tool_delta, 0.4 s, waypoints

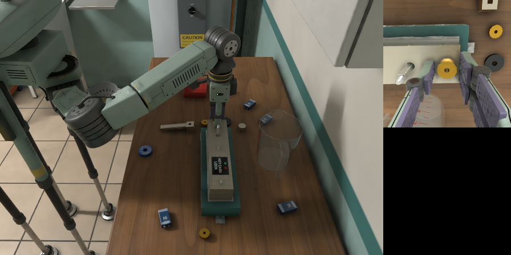R 69 585 669, 0 100 0, 4 0 100, 33. Base. Camera 702, -1 68 73, 100 2 0

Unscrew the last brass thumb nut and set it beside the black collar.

R500500500499500604500 B500500500
